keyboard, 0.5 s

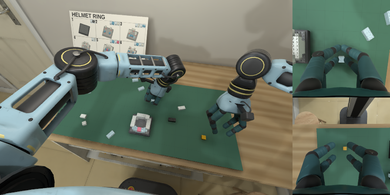R 252 424 186, -8 93 -36, -98 -1 19, 27, tips 19 -22 131, 19 21 131, -19 22 131, -19 -22 131. L 16 523 379, -37 93 5, 15 0 99, 0, tips 19 6 131, 19 -7 130, -19 -14 131, -19 15 131. Base. Head 10 53. Camera 1354, 0 80 59, 100 0 0

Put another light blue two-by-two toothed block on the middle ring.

L> a1 r14 s2
